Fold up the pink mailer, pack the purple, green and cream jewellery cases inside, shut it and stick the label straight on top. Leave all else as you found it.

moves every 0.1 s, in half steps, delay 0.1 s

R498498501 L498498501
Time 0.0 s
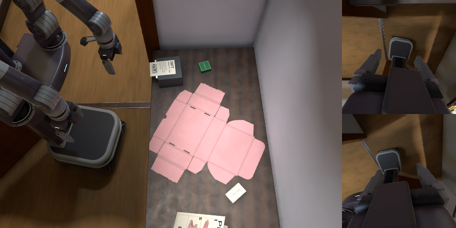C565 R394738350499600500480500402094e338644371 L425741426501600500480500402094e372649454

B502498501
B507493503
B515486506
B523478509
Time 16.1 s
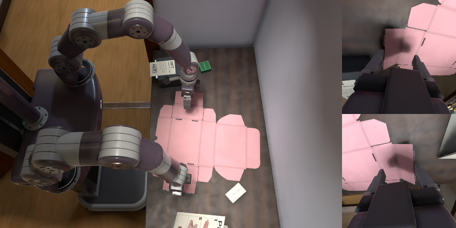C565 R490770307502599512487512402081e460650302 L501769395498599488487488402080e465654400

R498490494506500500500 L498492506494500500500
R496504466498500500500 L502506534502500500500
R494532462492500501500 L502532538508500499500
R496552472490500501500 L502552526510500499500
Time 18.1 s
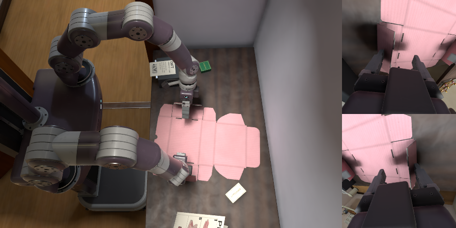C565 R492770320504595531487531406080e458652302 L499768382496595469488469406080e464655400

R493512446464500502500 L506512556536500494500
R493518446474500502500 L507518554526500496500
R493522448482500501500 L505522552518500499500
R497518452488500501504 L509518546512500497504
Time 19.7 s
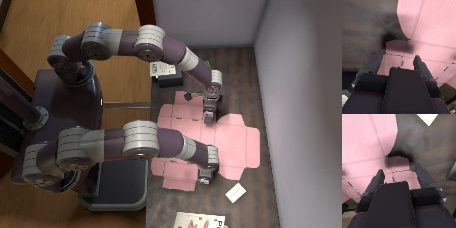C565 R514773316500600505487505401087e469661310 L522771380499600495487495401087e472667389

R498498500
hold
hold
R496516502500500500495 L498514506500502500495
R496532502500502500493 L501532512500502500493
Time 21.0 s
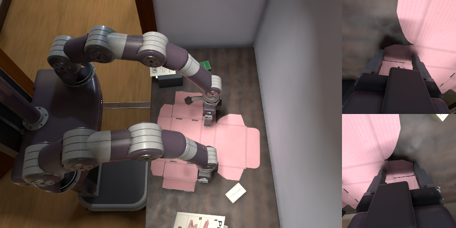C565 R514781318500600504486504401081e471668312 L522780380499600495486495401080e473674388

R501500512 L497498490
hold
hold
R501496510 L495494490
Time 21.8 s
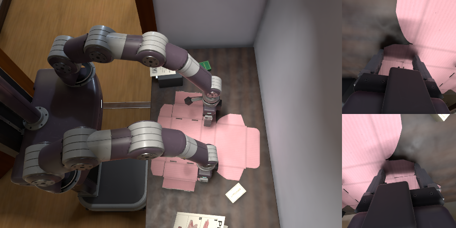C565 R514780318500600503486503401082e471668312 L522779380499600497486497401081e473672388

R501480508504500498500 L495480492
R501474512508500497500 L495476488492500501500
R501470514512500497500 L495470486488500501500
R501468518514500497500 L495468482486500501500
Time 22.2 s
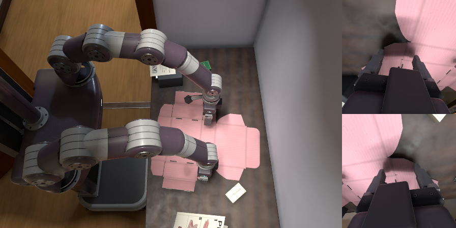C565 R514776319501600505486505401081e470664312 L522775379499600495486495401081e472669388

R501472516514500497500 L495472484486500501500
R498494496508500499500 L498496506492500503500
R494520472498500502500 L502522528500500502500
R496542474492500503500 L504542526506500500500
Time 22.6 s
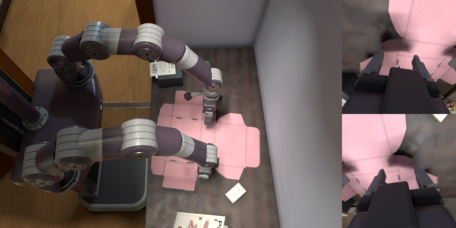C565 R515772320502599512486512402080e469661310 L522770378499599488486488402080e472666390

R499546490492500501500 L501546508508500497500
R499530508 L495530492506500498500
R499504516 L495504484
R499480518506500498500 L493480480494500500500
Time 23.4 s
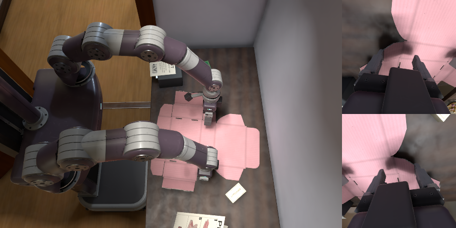C565 R515774321502599514486514402081e469663310 L522772377498599485486485402080e472668390

R502482532522500497475 L496482470478500503475
R502484534522500497500 L494484464478500503500
R504488538520500497460 L491488460482500501468
R502506536510500499474 L492506462
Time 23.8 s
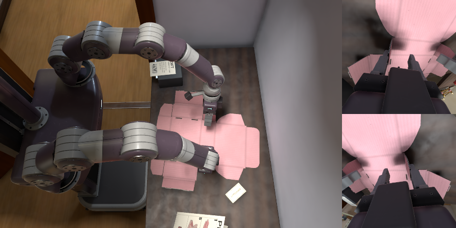C565 R516770328504596528487528405056e468661309 L521769371496596471487471405055e472667391

R502526534498500500500 L492526466502500500500
R502540530490500501500 L494540472510500499500
R502540524486500501507 L497540478512500499506
R498506506486500503500 L498506494514500497500
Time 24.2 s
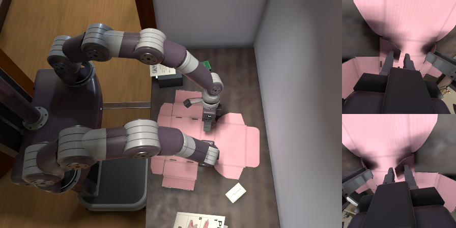C565 R517775335504596529487529405029e470665313 L520773363496596471487471405030e472670387

R495470486486500501506 L499470514516500497506
R492458462482500501500 L500456536518500497500
R489466449478500503506 L501466550522500497506
R493468448480500503500 L505468552520500497500
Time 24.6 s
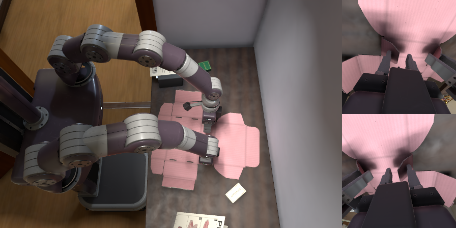C565 R516772333503598518487519403042e469663315 L520771366498598481486481403042e471667385

R491464458484500503508 L503464544514500499508
R472460476490500503500 L480460531510500501500
R445462491494500502508 L449464523506500502509
R412484498496500504500 L417484523504500504500
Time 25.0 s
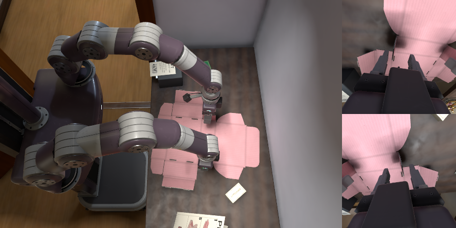C565 R514766324501600508486508401056e466656314 L520764374499600492486492401056e469660387

R390510497498500504509 L394508531504500504508
R379526496498500506500 L384524535502500506500
R379528496498500506508 L384526535502500506508
R381526496498500506500 L386526535502500506500
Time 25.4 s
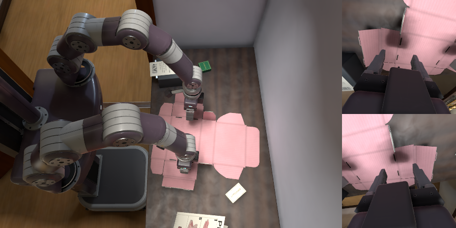C565 R493766324499600506486506401073e460648315 L500764380497600494486494401073e463650389

R385524495500500506505 L390524533502500506505
R402522496500500506500 L406520528502500506500e493492510
R424518497 L425516523
R456510497 L457510513
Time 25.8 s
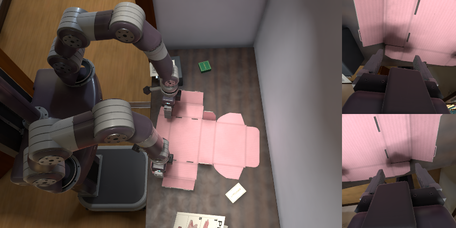C565 R470771323495600506486505401086e455646316 L479770387494600495487495401086e459647392

hold
L498498500
hold
R498498500
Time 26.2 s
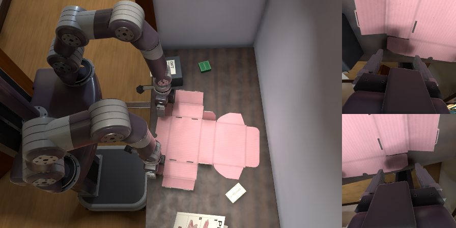C565 R465773323494600506486505401086e453647317 L473771389493600496487495401086e458647392

hold
R498498502
R498498502
hold
hold
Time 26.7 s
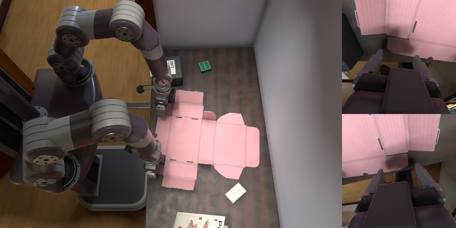C565 R465773323494600506486505401086e453647317 L474771389493600496487495401086e458647392

R496516506500500500496 L498520504502502500496
R495532510500500500494 L499538508502502502494
R497536508 L498540506
R498526504 L498528502
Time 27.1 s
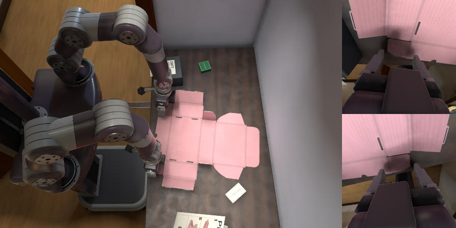C565 R465777325494600506486505401080e454650318 L474776390492600497486496401080e461651392

R498518504 L498518496500500498500
R498510506 L495510492
R501506510 L495506488
R501502514 L497502486
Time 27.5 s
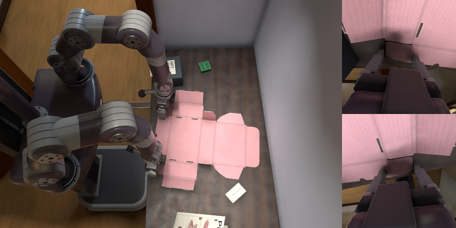C565 R465781326494600505486505401081e455654319 L473780389492600497486496401080e462655392

R501502516 L497502486
R503502514 L499500488
R503500512
R503500512
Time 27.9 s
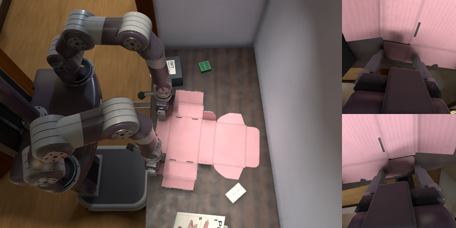C565 R465781327494600504486503401083e456654322 L473780388493600498486497401083e463655390

hold
hold
R503496512 L497496490
R503492512 L497492490
R503488510 L497488492496500500507
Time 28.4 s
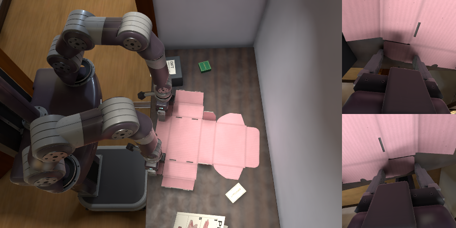C565 R464781327494600504486503401083e456654322 L473780388493600498486497401083e463655390

R505484508 L499484492
R505480510 L499482492
R505476510506500500500 L499478490494502502500
R507472514508500499500 L497474488492502503500
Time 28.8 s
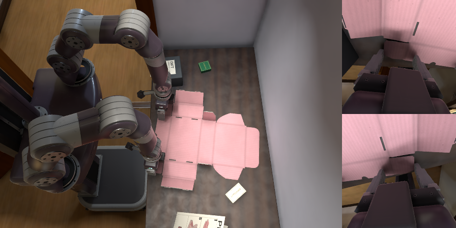C565 R464778327494600504486503401082e455652321 L473777387493600498487497401081e461652390

R505468516512500499500 L497470484488500503500
R505466520516498497500 L497470480486500501500
R505472518516498497500 L497474482484500503500
R502494496508498499500 L500496504490502503500
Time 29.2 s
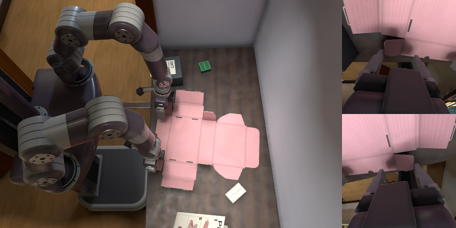C565 R465771330495599511485511402081e449647318 L473770385491599491486489402080e457647392

R498520472500498500500 L506520530500500500500
R498540474494500500500 L504540528508500499500
R499546492492500501500 L499546508510500497500
R499530508494500500500 L495530492
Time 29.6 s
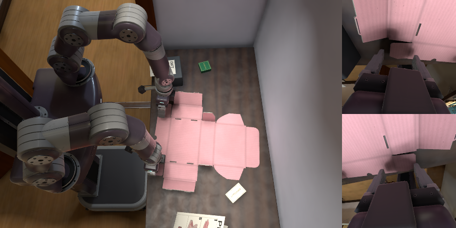C565 R465777326494599509486508401080e451651316 L474776389491599493486491401080e460651394

R499506516 L495506484
R499482520508500497500 L495480482492500501500
R501466518516500497500 L495464482484500503500
R501458520520500497500 L495458478480500503500
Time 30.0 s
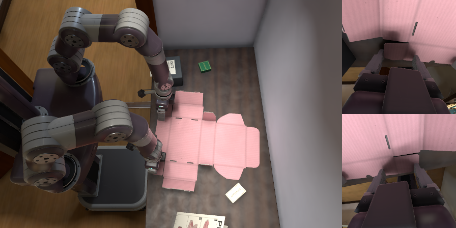C565 R465778329495599511486510401080e452653319 L473777386491599491486490402080e460653392

R501460522520500499500 L496460474480500501500
R502472524520500499500 L496472474480500503500
R504482528520500499475 L496482472480500503475
R504486534520500497500 L496488466480500503500
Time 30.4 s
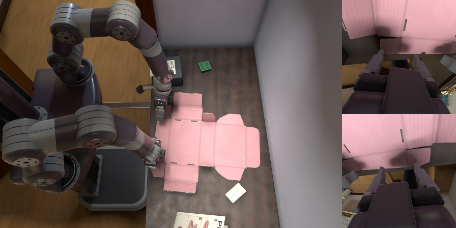C565 R466771334497597524486524404080e444649315 L472770381489597478486476404080e456649395

R504488538518500497460 L494490462482500503460
R502506536508500499475 L494506464492500501475
R502528532498500500500 L492526468502500500500
R502542528490500501500 L494542470510500497500
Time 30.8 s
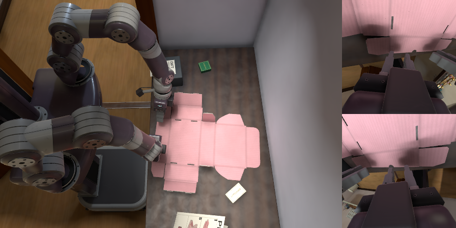C565 R467771341498595532486532406030e442651315 L471770374488595470486468406030e455650394

R501538522488500501507 L494538476512500497506
R498502504486500501500 L496504494514500497500
R495466482484500501506 L499468516516500497508
R491458458480500503500 L504458538520500497500
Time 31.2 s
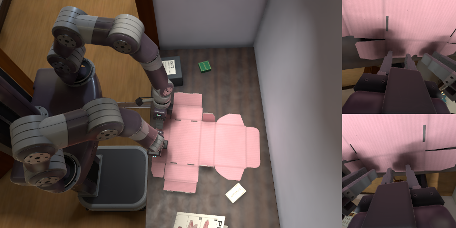C565 R468775344497597523486523404043e446655322 L471774371489597478486477404043e456653387

R488468445478500503507 L505466552522500497506
R491462450480500503500 L505468550520500497500
R498450466486496501506 L505462540516500497495
R513454491492470497500 L500462530517500491500
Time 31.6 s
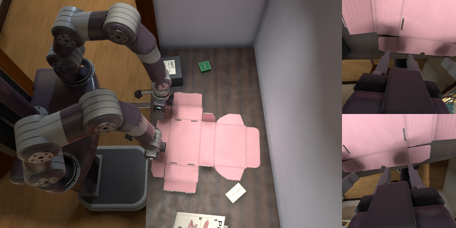C565 R466766335495599511486510401056e448644322 L472767380492599491486490402049e456645388

R531470512496442494505 L497470520517498485500
R546488523500422494500 L497484510511500487500
R554498527499414492505
R558504528499410492500 L498498500502500500500
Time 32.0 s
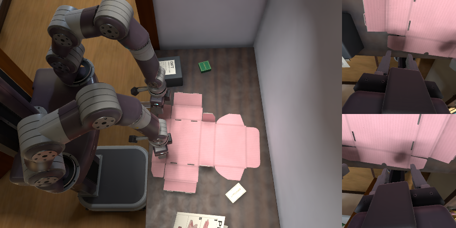C565 R474761337495600507529508405066e449640323 L472762383500600500486500401044e452638387

R556504528499408492505
R556504528497410492500
R554504529497412490505
R554504529495412492500
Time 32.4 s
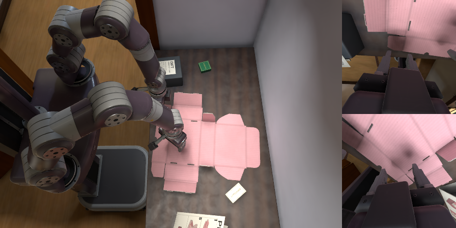C565 R486763343497600503582504442076e453645327 L472762383500600500486500401044e452638387

R552504525495418492500
R533502516498448494500
hold
L498498500
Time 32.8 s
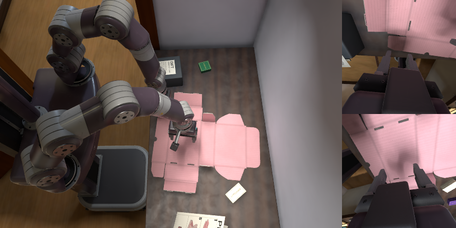C565 R495764347500600500599500486076e456650330 L472762383500600500486500401044e452638387

hold
hold
hold
R500500498
L498500500
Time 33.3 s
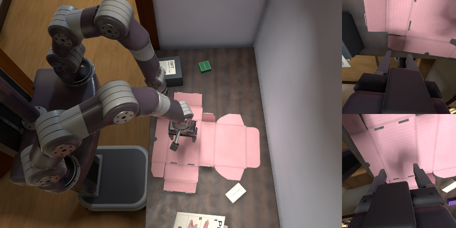C565 R495764347500600500599500486076e456650330 L472762384500600500486500401044e452638387

hold
hold
hold
R479500481500528504500 L498502500498500502508
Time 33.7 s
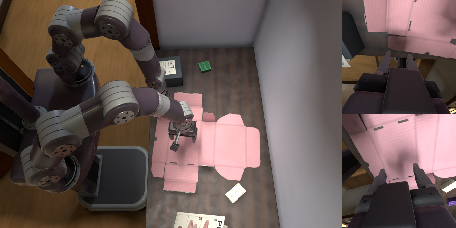C565 R495764347500600500599500486076e456650330 L472762384500600500486500401044e452638387

R458502463501558508503 L498504502498498504516
R445504451501576510500 L498506502498498506500
R443504450499580510500 L498506502498498506508
R443504450497582512500e502484474 L500506502498498506500e504506504
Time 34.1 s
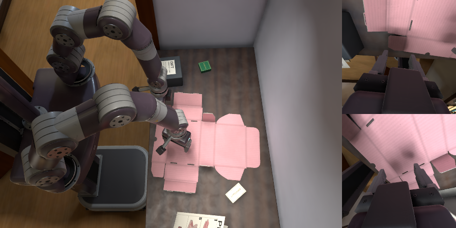C565 R487765340495600501585505447079e455648327 L472763384496600499487499401068e453639388

R445504449497580512504 L498508504499500508508
R445504451497580512500 L500508504499500508500
R445506451495580512500 L498508504498498506508
R447506453493580512500 L498506504498498504500
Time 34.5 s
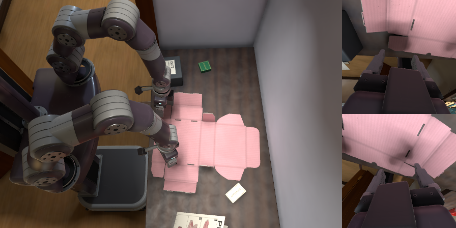C565 R475766330489599504540508409083e455645321 L473765385491600498487497401084e455642389

R449508455493576510503 L498510504498498506500
R462522466495558508500 L498524504
R477534479496536506500 L498534502500500502500
R487526491498516504500 L498526502
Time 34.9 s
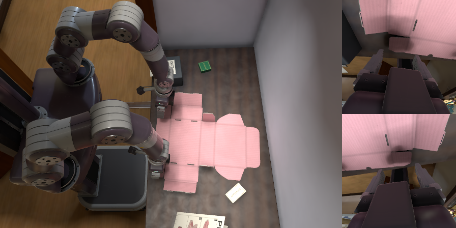C565 R466769322484599507493505400086e455645315 L472769386487599497489496401084e458645390

L498508500500500500503
hold
hold
hold
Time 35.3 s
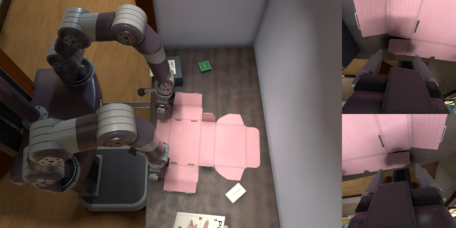C565 R465772321483598507488505401086e457647314 L472771386487599497489496401087e460648390

hold
R504518498500500500496e498500500 L504516500498500500495e518516501
R508536497502500500494e522534499 L506534500496498500493e516514501
R506538500504500500500 L504538498e522534501
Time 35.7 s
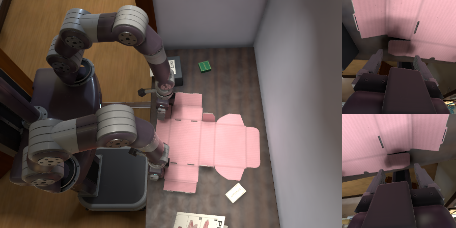C565 R466774321483598507489505401080e457649314 L473773386487599496489495401079e461649390

R502528504 L500528496498500500500
R501516510 L497516488
R499506514 L495506482
R499498514 L495500484
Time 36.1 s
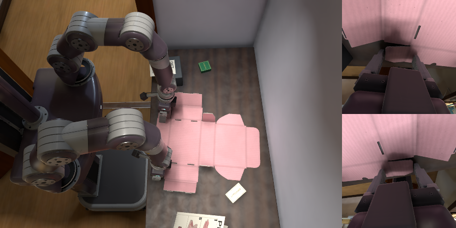C565 R467780322483598508489506401080e460655315 L474779384487599495489493401080e464654389

R501496510 L497498488
L497498490
R501498508
hold
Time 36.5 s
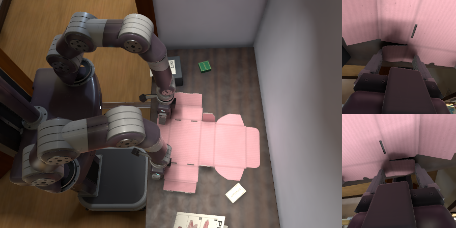C565 R467779323483598507489505401082e461655316 L473778383487599496489495401082e464654387

hold
R501494510 L497496490496500500500
R501488510506500498500 L497492488494500500500
R503482512510500497500 L497488488490500501500
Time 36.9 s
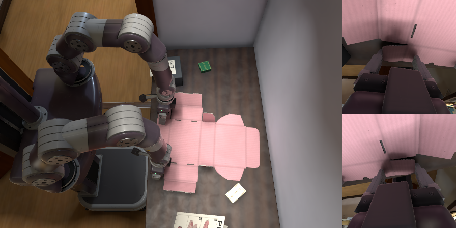C565 R467779323483598507489505401083e460654317 L473778383487599496489495401082e464654387

R503476514514500499500 L497484486488500501500
R503472516516500499500 L497480484486500503500
R503470518516500499500 L497478484484500503500
R503470520516500499500 L497478484482500501500
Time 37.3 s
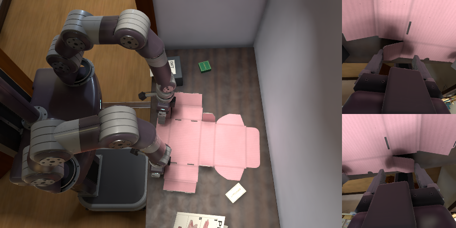C565 R467774325484598513489512401081e458651314 L473774381486599490489488401080e462651389

R501472520518500497500 L497474486482500501500
R499482522518500497500 L495478480482500503500
R500494526520500499475 L494482474482500503475
R502494534520500499500 L494486468480500501500
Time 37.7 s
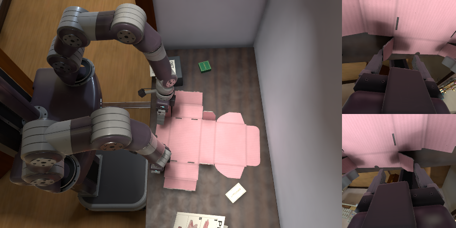C565 R467770329486596525490523403081e454648312 L472770377485596478489476403080e459649391

R500494538520500499460 L494490462480500501460
R496506538510500499475 L492508462490500501475
R496526534498500500500 L490526467502500500500
R498540530490500501500 L488540473510500499500
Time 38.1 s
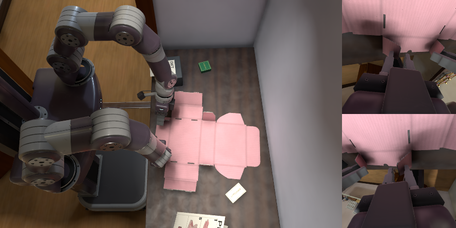C565 R468771337486593533490532406030e453650313 L471770370484594470489468406030e458649391

R497540522486500501507 L493538478514498497507
R496504504486500501500 L496506496514498497500
R495466482484500501513 L499468516516500497506
R493458458480500501500 L503458540520502497500
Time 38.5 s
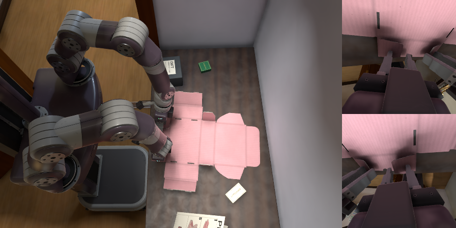C565 R468775340485596524490523403044e455654320 L470774367485597479490477403043e459653384

R490468444478500501507 L503466554522500499507
R493462450480500501500 L505464550520500499500
R500448468486496501506 L502456538516500497494
R516452493494472496500 L500462530515500485500
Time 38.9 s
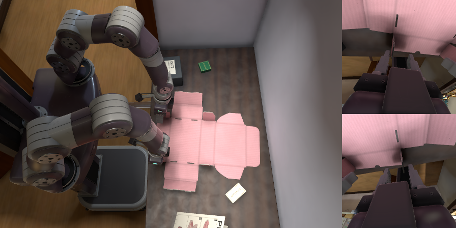C565 R467766330484598511490510401057e454645319 L471766376487599492489490401050e458644385

R531468512501442490505 L496476526516500475500
R544488523503422488500 L497488514511500479500
R552500529505414486505
R556504530505410486500
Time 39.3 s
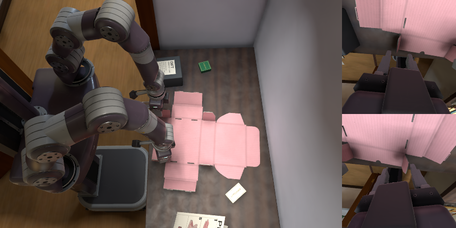C565 R474761333487599506532509406067e452640321 L471762380500600500489500401044e453638385

R556506530503410488505
R554506531501410486500
R554504531501412486505
R554504531499412486500
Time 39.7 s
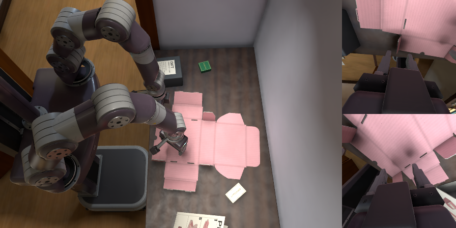C565 R487763340495600501588505452076e455646326 L471762380500600500489500401044e453637384

R550504527499420488500
R531502516499450492500 L498498500
R510500505500482496500
R500498502500498498500
